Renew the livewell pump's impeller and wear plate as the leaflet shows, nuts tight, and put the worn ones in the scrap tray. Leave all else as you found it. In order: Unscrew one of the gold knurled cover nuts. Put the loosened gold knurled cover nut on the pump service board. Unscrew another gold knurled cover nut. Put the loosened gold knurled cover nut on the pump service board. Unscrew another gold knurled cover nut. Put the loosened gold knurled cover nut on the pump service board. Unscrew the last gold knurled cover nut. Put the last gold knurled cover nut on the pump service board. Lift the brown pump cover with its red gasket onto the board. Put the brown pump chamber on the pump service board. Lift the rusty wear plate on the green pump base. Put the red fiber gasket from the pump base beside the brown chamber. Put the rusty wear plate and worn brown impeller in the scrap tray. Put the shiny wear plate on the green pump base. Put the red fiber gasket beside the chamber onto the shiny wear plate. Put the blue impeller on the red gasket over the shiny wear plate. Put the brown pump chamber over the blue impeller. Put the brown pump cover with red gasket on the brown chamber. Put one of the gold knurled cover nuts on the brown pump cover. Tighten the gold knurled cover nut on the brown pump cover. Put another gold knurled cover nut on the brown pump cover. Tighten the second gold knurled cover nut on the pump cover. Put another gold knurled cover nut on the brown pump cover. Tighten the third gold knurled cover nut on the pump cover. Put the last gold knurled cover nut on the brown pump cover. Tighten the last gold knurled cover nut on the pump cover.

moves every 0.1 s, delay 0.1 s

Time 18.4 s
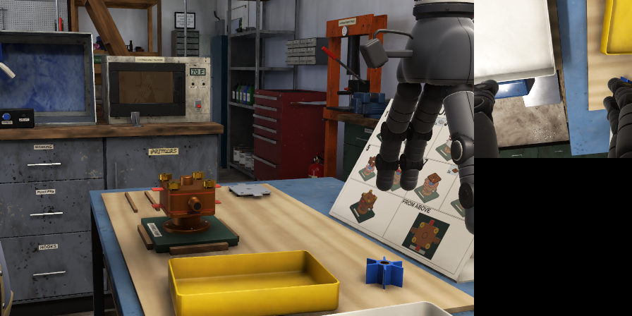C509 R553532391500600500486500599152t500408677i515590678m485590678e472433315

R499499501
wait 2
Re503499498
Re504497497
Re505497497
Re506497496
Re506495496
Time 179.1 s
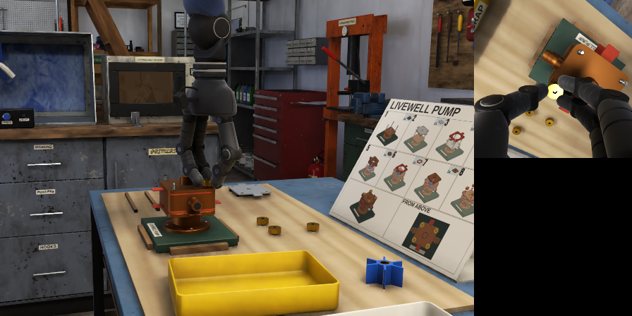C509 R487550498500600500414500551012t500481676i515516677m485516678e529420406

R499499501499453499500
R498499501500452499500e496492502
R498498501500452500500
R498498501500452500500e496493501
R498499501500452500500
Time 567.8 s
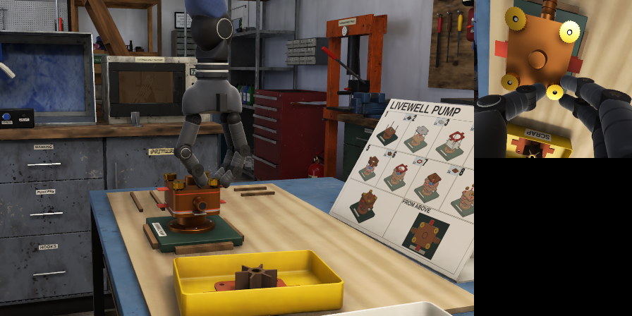C509 R488550498500600500589500547017t500479676i515518678m485519678e513396415

R498499501500503500500t500504500m500500499
R498499501500520500500t500503499i500496499m500497499e516520492
R499499501500538500500t500506497i500494498m500494498
R500500501500546500500t500508497i500493498m500491498
R499499501500548500500i500495498m500493498
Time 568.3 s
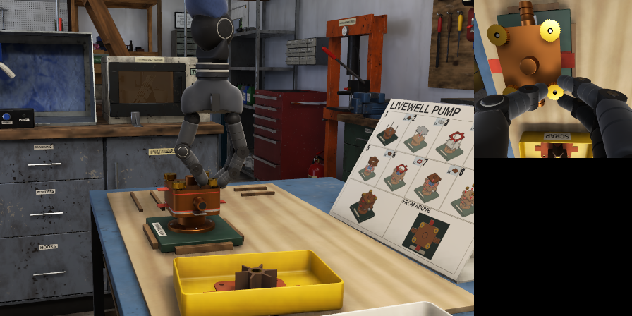C509 R489550499500600500600500501012t500481676i515514678m485517678e519403412

R498499501500548500500
R499499500500548500500e506510497
R499499500500548500500m500493498
R499499500500548499500
R499499500500547500500e505510498
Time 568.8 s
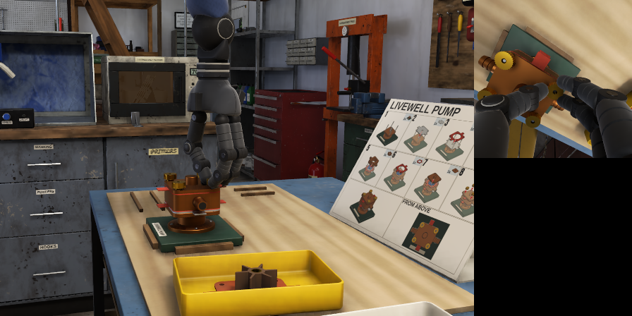C509 R489550499500600500562500422011t500482677i515515678m485517678e523409410

R499499500500548500500
R499499499500548500500
R499499499500547500500e506511497
R499499499500548500500
R498499499500548500500
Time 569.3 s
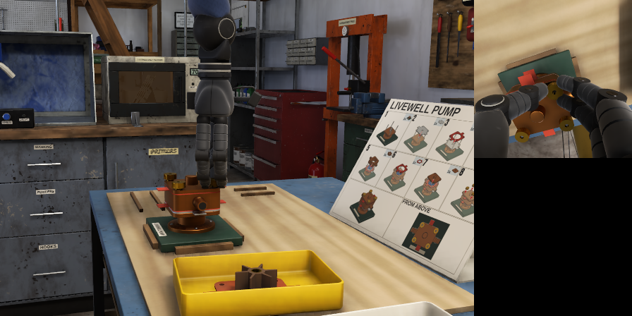C509 R490550499500600500477500403011t500482677i515514678m485517678e525414408

R498499499500548500500e505510497
R498499499499548500500
R497499499500547500500e504509498
R498499499500547500500
R498499499500548500500e505510497
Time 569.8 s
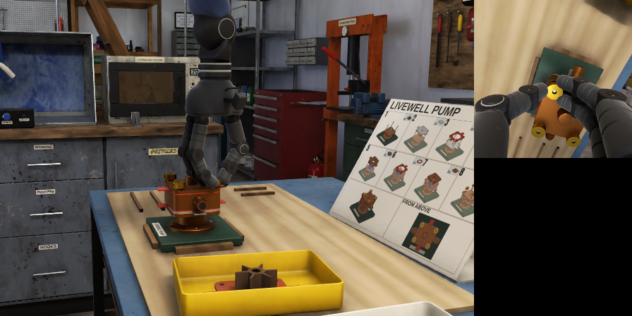C509 R490550499500600500409500458011t500481677i515514677m485516678e528418407

R497499499500548500500
R497499499500547500500e503507498
R497499500500546500500i500497500e500499499
R497499500500545500500
R497499500500545500500e503506498
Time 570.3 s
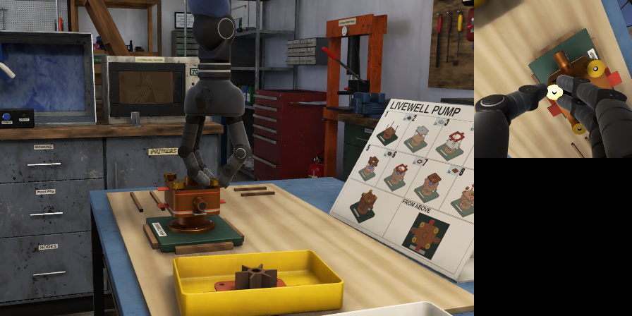C509 R489550498500600500410500544012t500481677i515514678m485516678e529420406

R497499500500546500500
R497499500500547500500e504509498
R497499500500548500500t500507497i500498499
R497499500500548500500m500494498e504509498
R497499501500547500500
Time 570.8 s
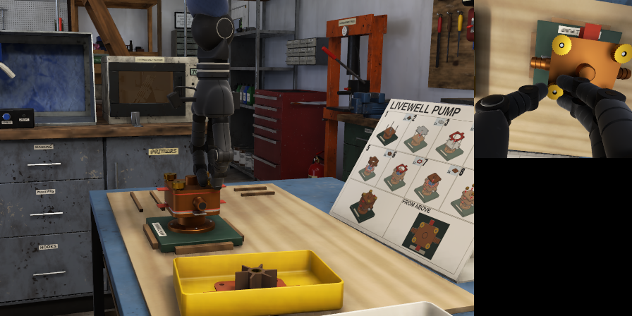C509 R489550498500600500478500598012t500482677i515515678m485517678e531424406

R497499501500547500500t500508497i500497498m500493497e505510497
R498499501500548500500
R498499501500548500500e504509497
R498499501500535500500i500496499
R498499501500516500500i500495499m500495499
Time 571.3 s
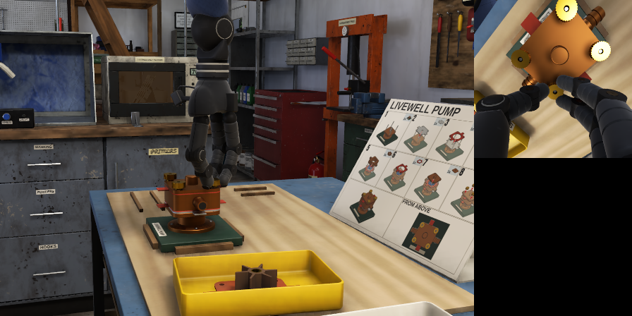C509 R489550498500600500557500582009t500483676i515514677m485515677e532428406

hold
hold
Rt500505498i500497498m500496498
R498499500500496500500t500502499i500499499m500498499
R499499500500479500500t500500499i500501500m500501500
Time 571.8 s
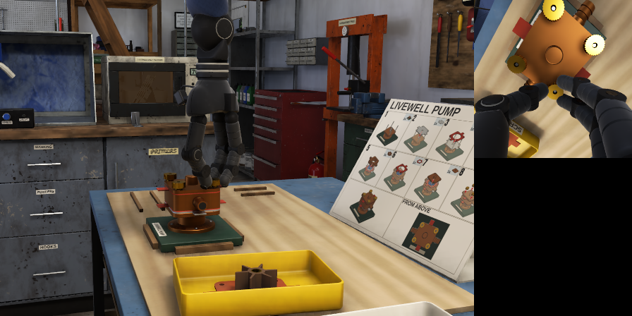C509 R488550498500600500559500581012t500482676i515515678m485517678e532428406

R499499500500462500500t500498500i500502500m500502500e498494498
R499499500500454500500t500497500i500503500m500503500
R499499500500452500500t500496500i500505500m500504500e498494499
R499499500500452500500t500494500i500507500m500507500
R499499500500452500500t500496500e497493499
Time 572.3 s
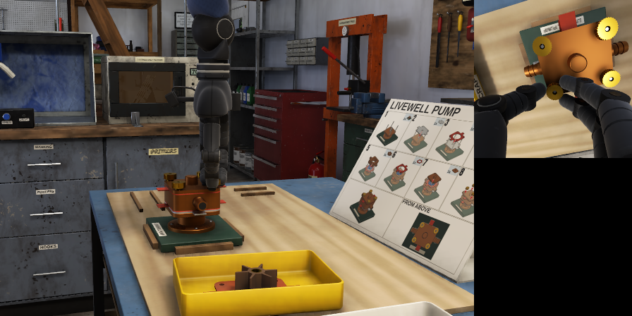C509 R489550498499600500481500598022t500477676i515521678m485522678e531425406

R499499501500452499500m500503500
R498499501500452499500
R498499500499452500500e498495501
R499499500499452500500e496491502
R499499501500452500500
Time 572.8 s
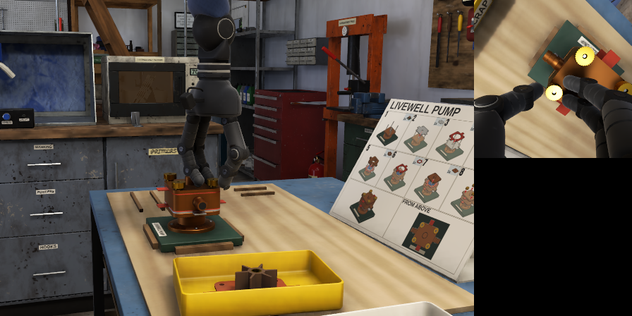C509 R489550498500600500411500545027t500474676i515524678m485525678e529420407

R499499501500452500500e497494500
R499499501500452500500
R499499501500452499500e496493502
R499500501500452499500
R498499501500452500500e496492502
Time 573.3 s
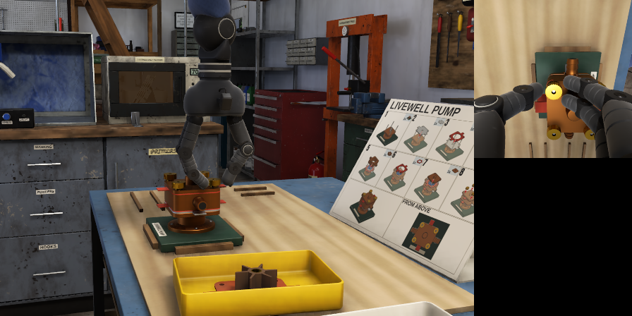C509 R490550498500600500410500457027t500474676i515524678m485524678e526416408

R498498502500452500500
R499498501500452499500
R498499501500452500500e495493503
R498499501500453500500
R498499501500452500500
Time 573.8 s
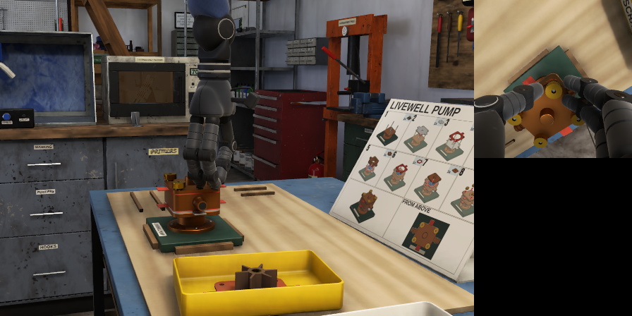C509 R489550499500600500478500402027t500474676i515524678m485524678e523411410

R498499501500453500500e496492502
R498499501500453500500
R497498500500452499500
R497498500500452500500e494492502
R498499500500452500500
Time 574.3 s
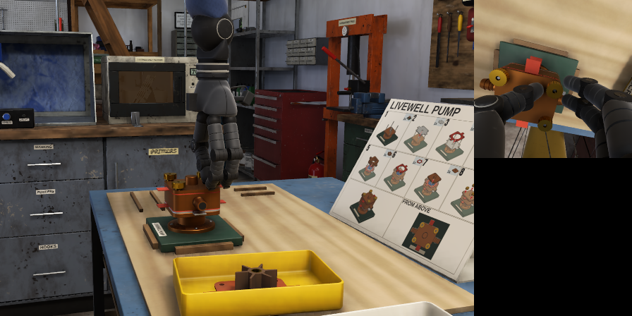C509 R489550499500600500563500423027t500475676i515524678m485524678e520406412

R498499500500452500500
R498499500500453500500e495492502
R498499500500452500500
R498498500500452500500
R498499499500453500500e493492503
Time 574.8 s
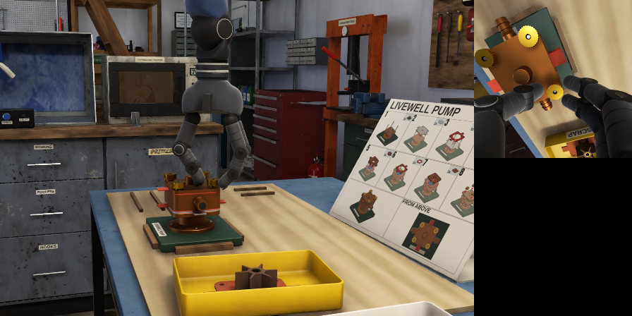C509 R488550499500600500600500503027t500475676i515524678m485524678e517401413

R499499499500454499500
R499498500500469499500
R498499500500488500500
R499499500
hold
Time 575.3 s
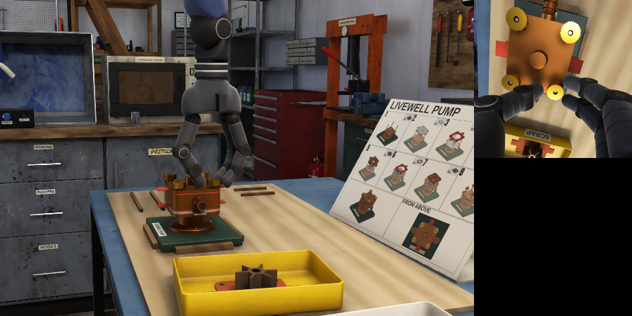C509 R488550498500600500588500547027t500475676i515524678m485524678e515398414

Rt500502500i500498500m500498500
Rt500504500i500496500m500495500
Rt500504500i500496500
Rt500504500i500496500m500495500
Rt500504500i500496500m500495500
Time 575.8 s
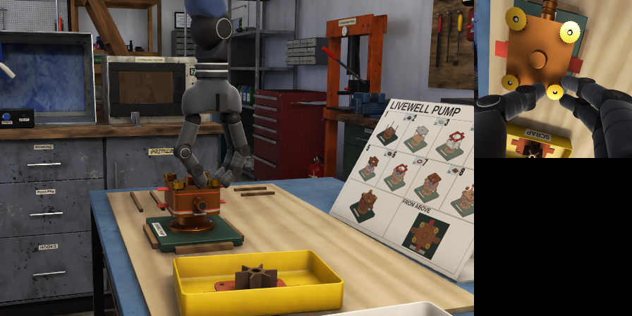C509 R488550498500600500588500547019t500479676i515520678m485520678e515398414

Rt500504500i500496500
R498499500500501500500t500501500i500499500m500499500
R498499501500516500500t500502498i500499499m500498498
R499499501500535500500
R499499502500545500500t500502499m500497498e507510497
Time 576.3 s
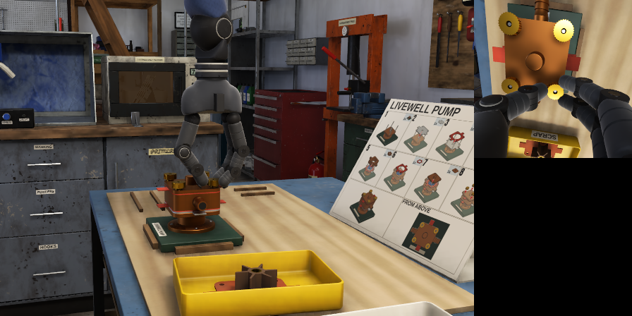C509 R488550499500600500597500523014t500481675i515517677m485519678e516400413

R499499501500548500500t500503499m500496499
R499498501500548500500t500504499i500499500
R499499501500548500500t500505498i500498499m500496499e507510497
R499499501500547500500i500497499
R499499501500548500500m500496499
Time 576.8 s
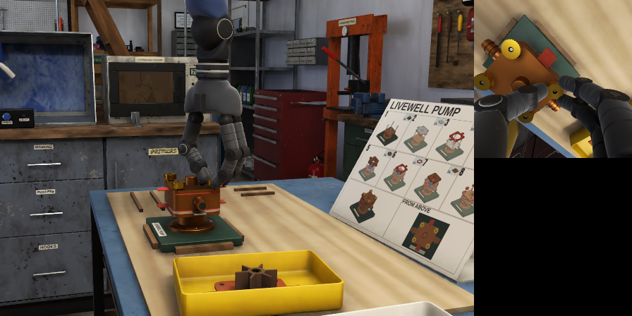C509 R489550499500600500578500437013t500481675i515517677m485517677e520405412

R500499500500548500500t500505499m500495499e507510497
R500499500500547500500
R499499500500548499500t500506498m500496499
R499499500500548499500t500507498i500497500e506511497
R499499500500548500500
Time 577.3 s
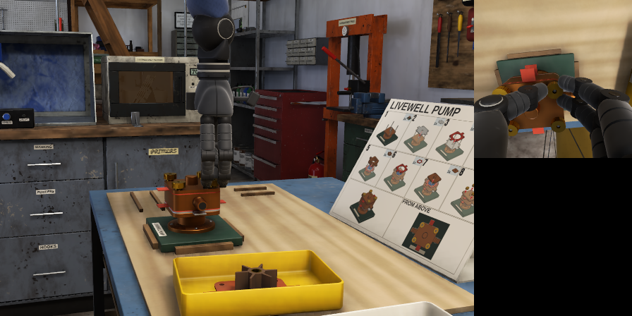C509 R489550499500600500499500400013t500481676i515516677m485517678e523410410

R499499499500548500500e506510496
R499499499500548500500i500497499
R499499499500548500500e506510496
R498499499500547500500
R498499499500547500500e505510497
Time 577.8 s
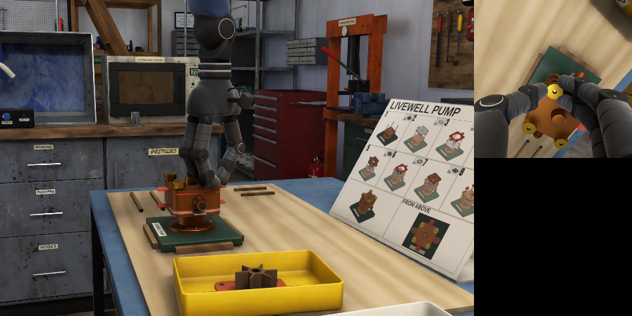C509 R490550499500600500420500440013t500481676i515516677m485517678e526415408

R498499499500548500500
R498499499500548500500e505510497
R498499499500548500500
R497499499500548500500e505510497
R497499499500548500500
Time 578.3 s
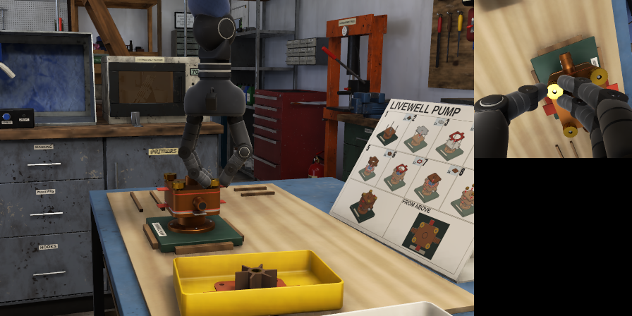C509 R490550498500600500403500526012t500481676i515516677m485517678e528419407

R497499499500548500500e505510497
R497499500500548500500
R497499500500547500500e504509498
R497499500500547500500
R497499500500548500500e504509498
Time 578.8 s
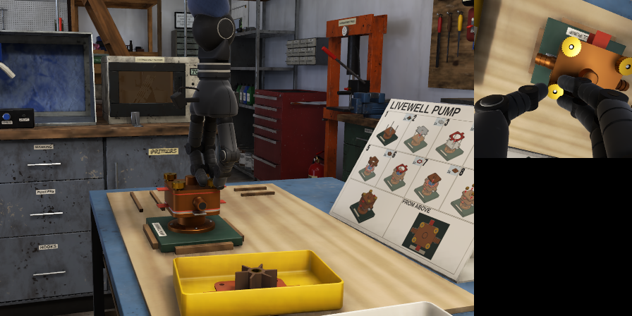C509 R489550498500600500461500592012t500482676i515516677m485517678e530424406

R497499501500548500500
R497499501500548500500e504509498
R497499501501548500500
R497499501501547500500e503509498
R498499501500535500500
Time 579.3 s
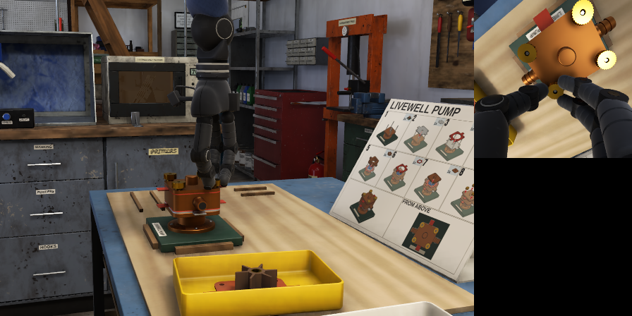C509 R489550498500600500548500588012t500482676i515516677m485517678e532428405

R498499501500516500500
hold
Rt500505498i500498499
Rt500504498m500496499
Rt500502499i500499499m500498499
Rt500499500i500499500m500501500
R499499501500488500500t500499500i500501500m500502500
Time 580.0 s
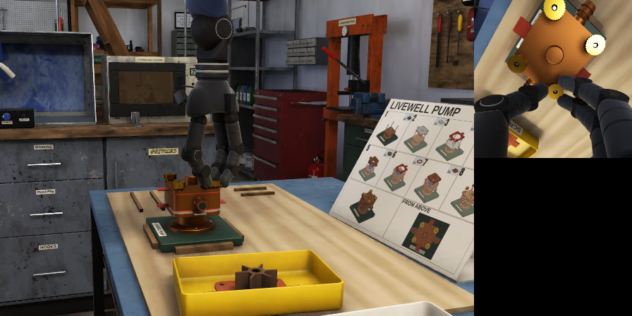C509 R489550498500600500560500580013t500481676i515517677m485518678e532428405

R499499500499468500500t500497500i500503500m500503500
R499499500499456500500t500496500i500504500m500504500e497493501
R499499500500452500500t500495500i500506500m500505500
R499498500500452500500m500505500
R500498500500453500500m500503500e497493499
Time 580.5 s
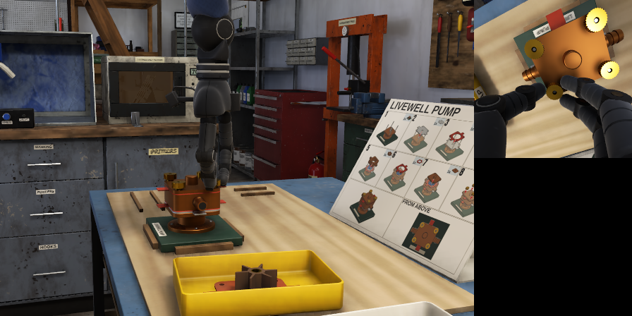C509 R489550498500600500496500600024t500476676i515522677m485523678e531425406

R500499501500453500500t500499500m500501500
R499499501500452500500e497493500
R498500500500452499500i500502501
R498499500500452499500i500502501
R499499501500452500500e497493501
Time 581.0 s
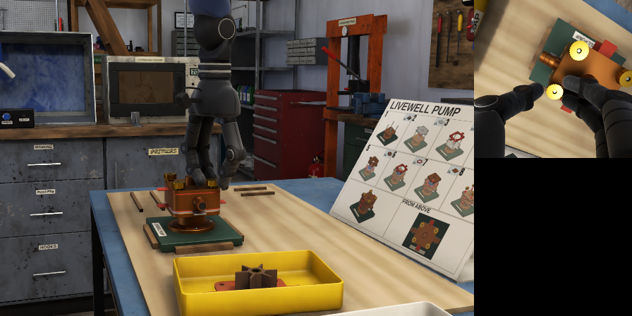C509 R489550498500600500419500559027t500475676i515524678m485525678e529421406

R500499502500452500500
R499499501500452500500
R498499501500452500500e495492502
R499499501500452499500
R499499501500452499500
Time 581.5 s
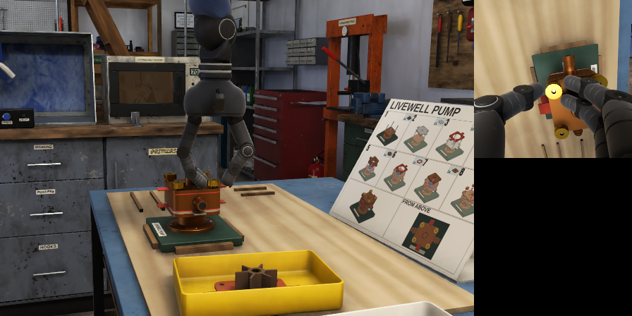C509 R490550498499600500404500472027t500475676i515524678m485524678e527416408

R498499501500453500500e497494501
R498499501500453500500
R498498501500452499500
R498498501500452499500e495492503
R498499501500453500500
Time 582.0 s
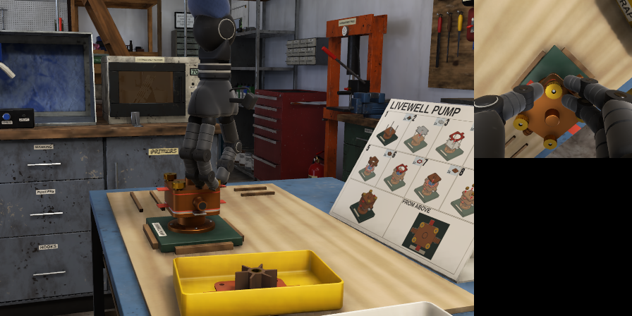C509 R489550499500600500462500407027t500475676i515524678m485524678e524411409

R498499501499452500500e495492503
R498499501500452500500
R498499501500453500500e495492502
R498499500500453500500
R497498500500452500500
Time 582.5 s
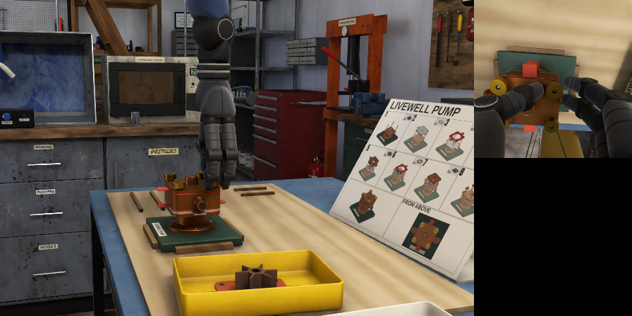C509 R489550499500600500550500413027t500475676i515524678m485524678e521406411

R498499500500452500500e495492502
R498499500500453500500
R497498500500452500500
R498498499500452500500e494492502
R499499499500454499500
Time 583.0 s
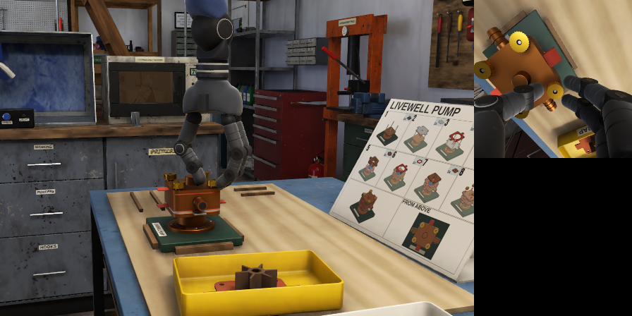C509 R488550499499600500599501486027t500475676i515524678m485524678e517401413

R498499500500469499500
R499499500500488500500
hold
hold
Rt500501500i500498500m500498500
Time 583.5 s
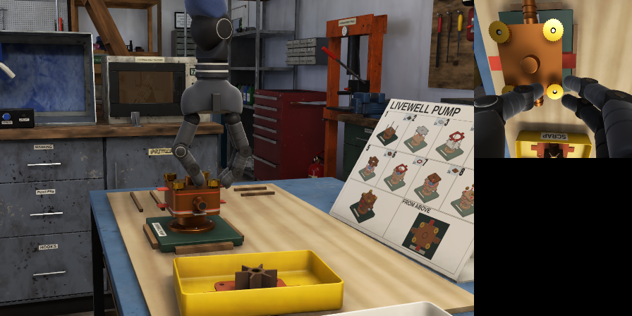C509 R489550498500600500597500523027t500475676i515524678m485524678e516400413

Rt500504500i500495500m500496500
Rm500496500
Rt500504500i500495500m500496500
Rt500504500i500495500m500496500
R499499501500503500500m500496500
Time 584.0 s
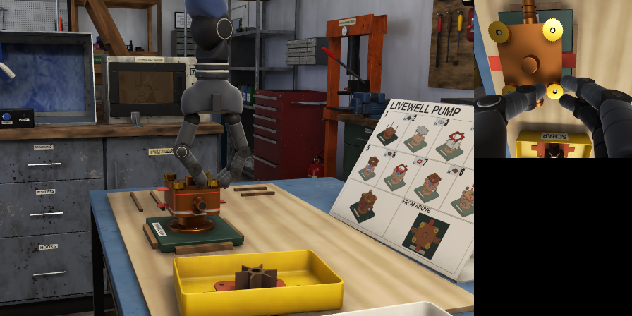C509 R488550498500600500597500523017t500479676i515519678m485520678e516400413

R499499501500520500500t500499500i500501500m500501500
R499499501500538500500t500502499i500499499m500499499e505508498
R499499502500546500500t500505498i500497498m500497498
R498499502500548500500t500507497i500495498m500495498
R499499501500548500500e507510497
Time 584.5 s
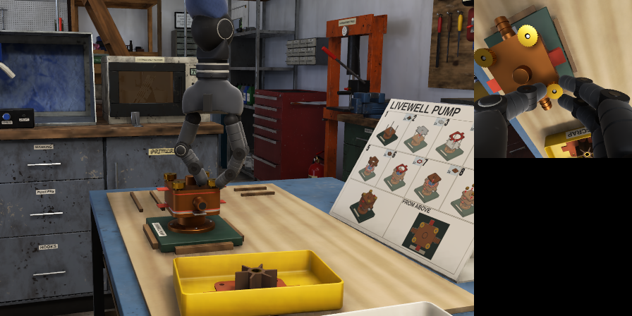C509 R489550499500600500594500467015t500480676i515517677m485518677e519404412

R500498501500548500500t500506498m500495499
R499498501500548499500i500496499
R499499500500547500500e507511496
R500499500500548500500
R499498500500548500500
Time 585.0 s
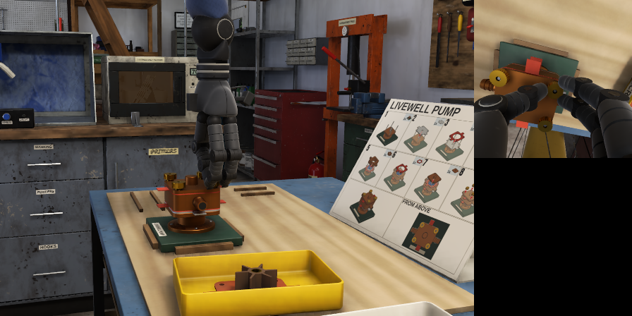C509 R489550499499600500532500405014t500480676i515516677m485517677e522409410

R499499500500548500500e506510496
R499499499500547500500
R499498499500548499500
R499499499500548499500t500506498i500497499m500496499e506510497
R499499499500548500500
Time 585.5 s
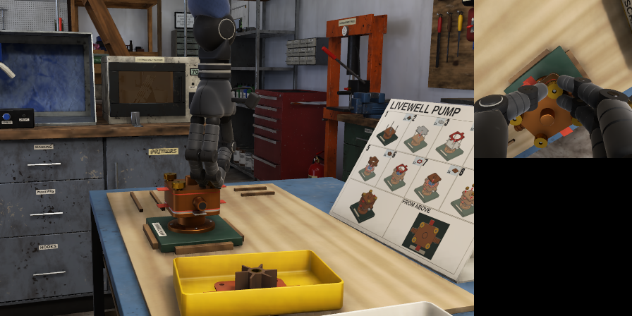C509 R490550499500600500445500416012t500481676i515515677m485517677e525414409

R498499499500548500500e505510497
R498499499500548500500
R498499499500548500500e505509497
R498499499500547500500
R498499499500547500500e505510497
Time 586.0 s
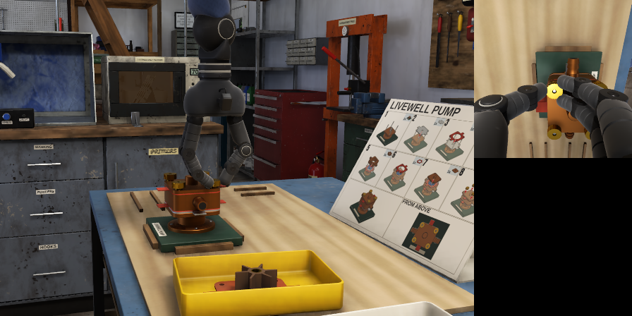C509 R490550498500600500400500492013t500480676i515515677m485517678e528418407

R497499499500548500500
R497499499500548500500e504509497
R497499500500548500500
R497499500500548500500e505510497
R497499500500547500500t500506498
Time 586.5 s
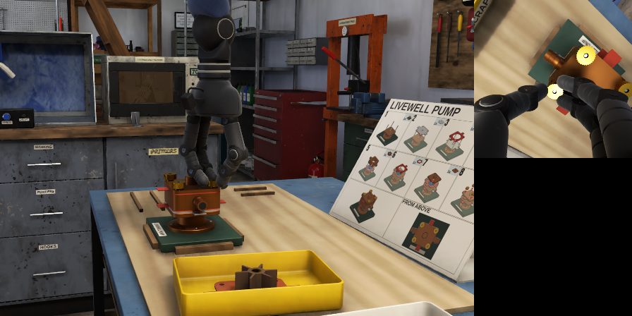C509 R489550498500600500432500574009t500483675i515513676m485516677e530423406

R497499500500547500500i500498500e504509498
R497499501500548500500m500495498
R498499502500548500500t500504499i500498500e504508498
R498499501500548500500
R498499501501548500500t500505499e504510496
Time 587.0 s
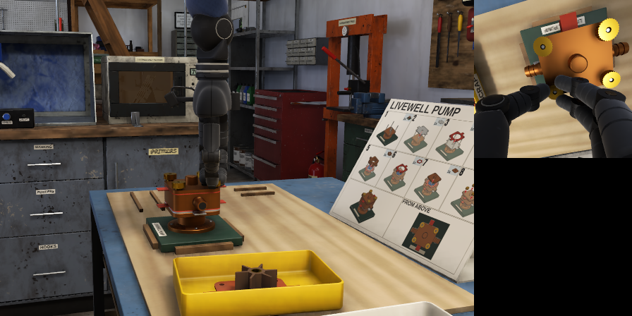C509 R489550498500600500516500599007t500484675i515512676m485516677e532427406

R499500501501542500500
R499500501500524500500t500506498m500494498
R499500500500508500500
hold
R500500500
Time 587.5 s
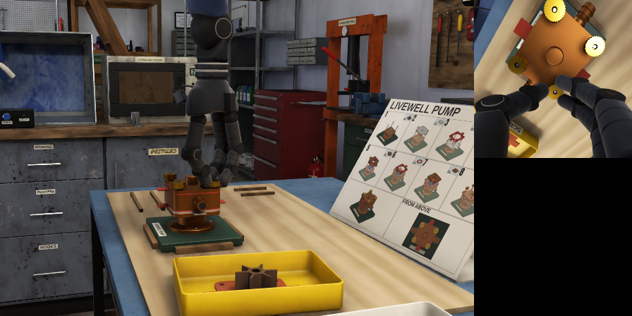C509 R488550498500600500560500580010t500482676i515512677m485518678e533429405

Rt500505499i500499500m500495499
Rt500501500m500499500
R500500500500494499500t500499500i500501500m500501500
R500500500499476499500t500498500i500503500m500502500e499496500
R500500499499459500500t500497500i500504500m500504500
R500500499500452500500t500495500i500508500m500506500e498494497
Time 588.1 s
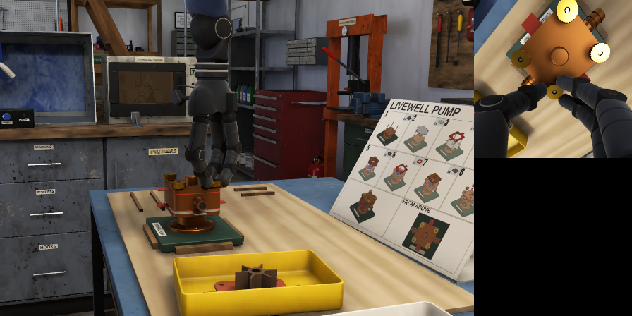C509 R489550498500600500531500595016t500479677i515516677m485520678e532427406

R500499499500451500500t500494500i500509501
R499498500500451500500t500496500i500509501m500502500e497492500
R499499501500451500500i500504501
R497499501500451500500e497494501
R496499499499451500500
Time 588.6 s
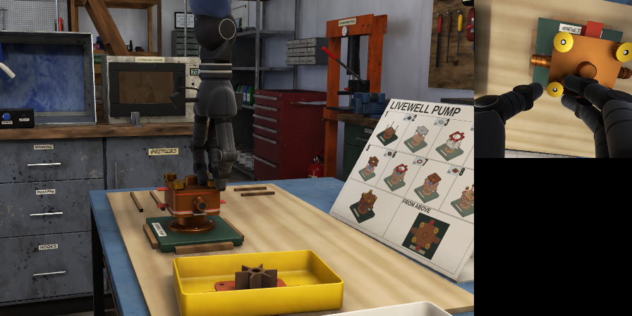C509 R490550498500600500443499582027t500474677i515524678m485524678e530423406

R496499499499452500500e497494501
R499499501500452500500e497494500
R500499501500466500500
R500500501500486499500
hold
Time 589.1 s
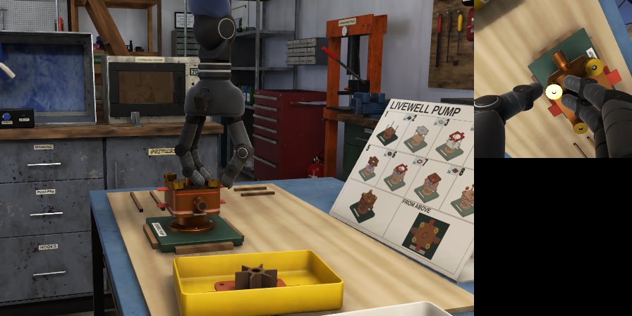C509 R490550498500600500404500529027t500474677i515524678m485523678e529420407

R498499500500500500500
hold
hold
hold
hold
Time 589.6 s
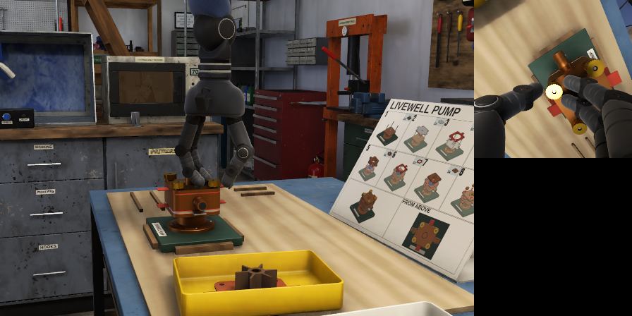C509 R490550498500600500404500529027t500474677i515524678m485523678e529420406

hold
Rt500505500i500495500m500495500
hold
Rt500505500i500494500m500495500
Rt500505500i500494500m500495500
Rt500503499i500498499m500498499
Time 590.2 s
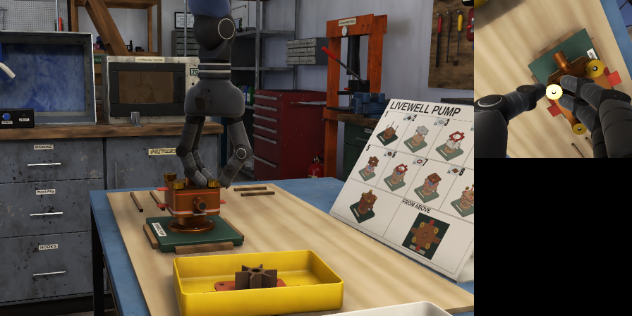C509 R490550498500600500404500529017t500479677i515518678m485518678e529420407

R498499500500503500500t500506498i500496499m500496499
R498499500500520500500t500509497i500494498m500494498
R498499500500538500500m500494498e503507498
R497499500500546500500m500494498
R497498500500548500500t500506497i500498499e504509498
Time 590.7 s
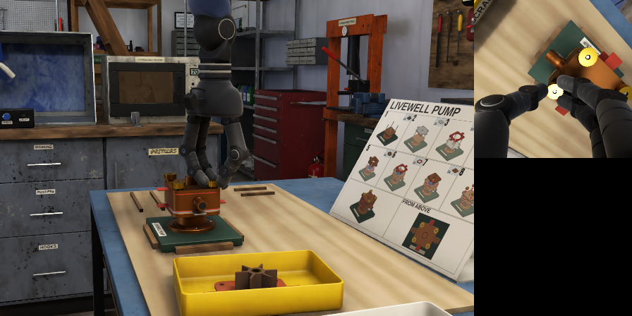C509 R489550498500600500428500570012t500481677i515514677m485517678e530422406

R497499500500549500500t500506498i500501500m500494498
R497499501500549500500t500506498i500499500e504509498
R498499501500549500500t500507498m500492498
R498499501500548500500i500498499m500496499
R497499501500548500500t500507497m500495498e504509498
